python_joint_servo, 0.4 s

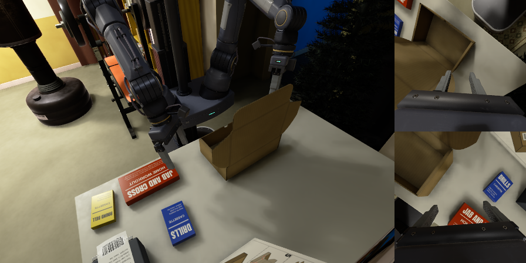R joints -29 15 -33 106 -5 44 -49, 476 -225 114, 30 13 -95, 72 -68 14, 110. L joints -55 16 -52 96 7 64 35, 460 162 195, 20 -24 -95, -54 78 -31, 44. Torso joints 362. Base. Camera 905 -318 611, -67 26 -69, 44 89 -9
right.servo_j([-0.511, 0.256, -0.569, 1.847, -0.089, 0.766, -0.857])
right.gripper.move(0.110)
left.servo_j([-0.953, 0.273, -0.916, 1.670, 0.115, 1.109, 0.606])
left.gripper.move(0.044)
torso.move(0.362)
base.move(0.000, 0.000, 0.000)

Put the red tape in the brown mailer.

right.servo_j([-0.369, 0.269, -0.530, 1.750, -0.091, 0.947, -1.244])
left.servo_j([-0.835, 0.271, -0.923, 1.538, 0.296, 1.344, 0.691])
